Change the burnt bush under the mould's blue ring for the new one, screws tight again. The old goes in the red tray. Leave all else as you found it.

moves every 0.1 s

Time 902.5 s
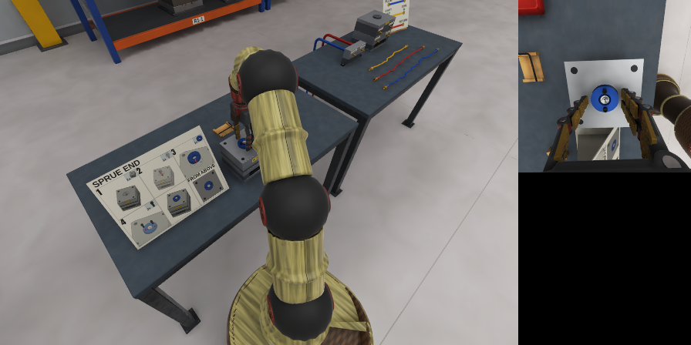C552 R484689439499600500567500426070e504565351

R501487498500499500500
R501480499501496500460
R501483499501490500460
R503489501500485499460
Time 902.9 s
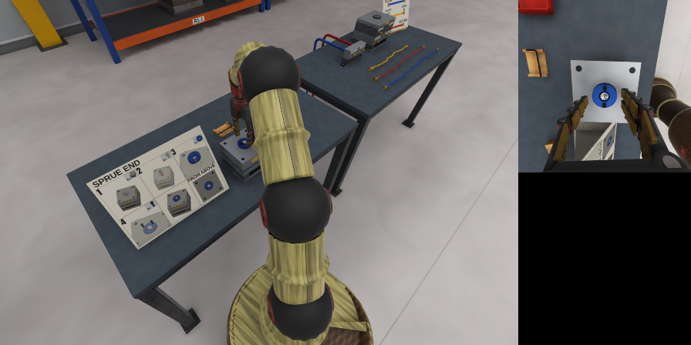C552 R485683439499600500574501433070e504563349

R505495504500481499500
R506497506500479499460
R506499504500480500460
R505498503500483500462
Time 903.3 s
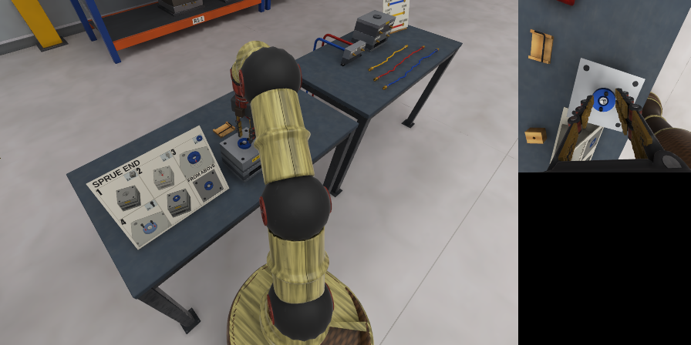C552 R487683442500600500590500456042e505564350

R504498502500486500500
R503497501500489500500
R502498500
hold
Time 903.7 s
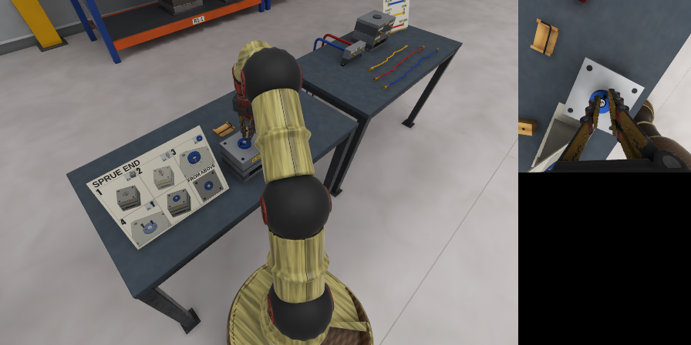C552 R488683443500600500595500467017e505564351

hold
hold
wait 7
R500500498501494500500
R500502498501489500500
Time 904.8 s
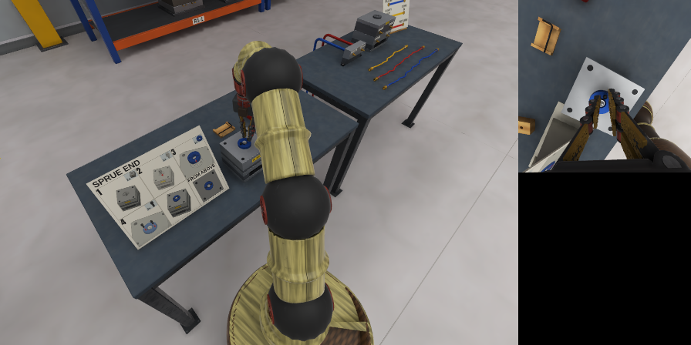C552 R488683443500600500596500472017e505564351

R499505497500490500500
R500505498500494500500
R500504498500497500500
R500502499
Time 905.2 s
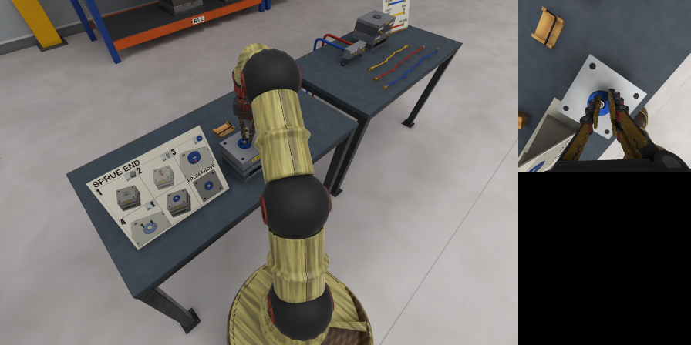C552 R488686442500600500598500480017e505565351

hold
hold
R500498498500500500484
hold
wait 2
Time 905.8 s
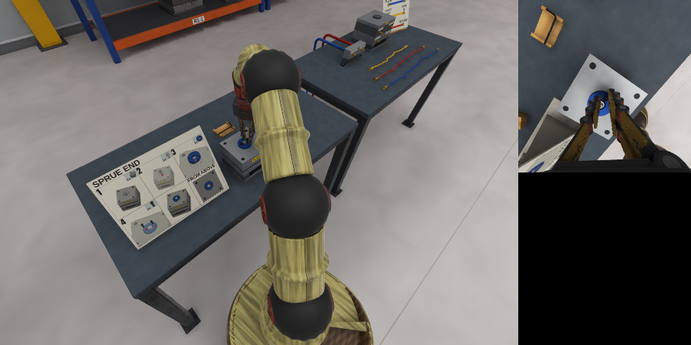C552 R488686442500600500598500480015e505565352

hold
R500498499
hold
hold
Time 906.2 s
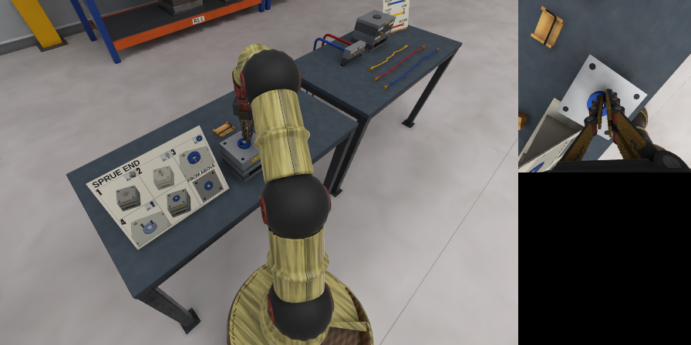C552 R488686442500600500598500480006e505566351

R500498498500502500500
R500498498500513500500
R500498498500526500500
R500498498500541500500
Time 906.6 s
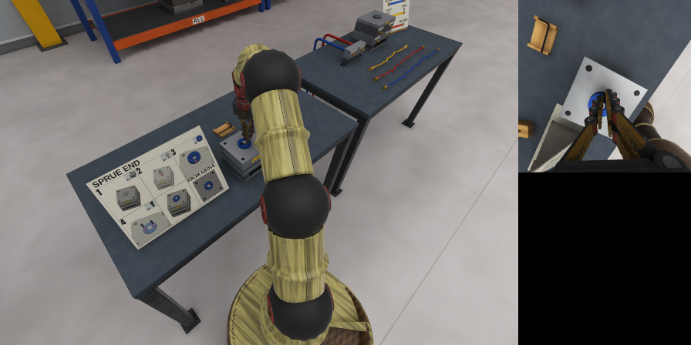C552 R488686442500600500593500463005e505566351

R500498498500552500500
R500498498500558500500
R500498498500559501500
R500498498500559501500
